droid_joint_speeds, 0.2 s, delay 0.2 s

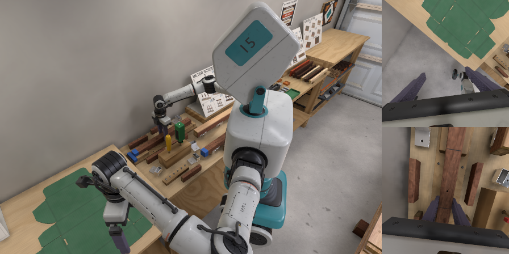R joints 78 30 -95 62 -95 76 -29, 574 -247 41, -1 -2 -100, -88 47 0, 38. L joints 4 110 13 105 114 -101 38, 346 455 358, 0 0 -100, 33 -94 0, 128. Torso joints 356. Base. Camera 63 718 1020, 25 -72 -64, -95 -32 -1

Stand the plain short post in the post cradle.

[-0.04, 0.00, 0.01, -0.04, 0.01, -0.06, -0.04, 0.78, -0.03, 0.02, 0.01, -0.01, 0.01, 0.01, 0.00, 0.00, 0.000, 0.000, 0.000, 0.00]
